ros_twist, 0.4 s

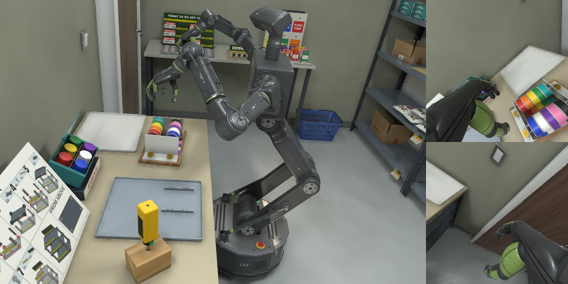R 448 -328 1123, -1 1 -100, 100 0 -1, 64, tips 15 7 125, 23 86 126, 7 86 125, -10 41 65, -22 39 59. L 450 331 1124, 1 -1 -100, -100 -1 -1, 63, tips 15 -8 125, 24 -86 125, 7 -86 126, -10 -40 66, -21 -39 60. Base. Camera 225 1537 1652, 1 -87 -50, -99 -7 9

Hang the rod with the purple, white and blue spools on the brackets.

finished: true
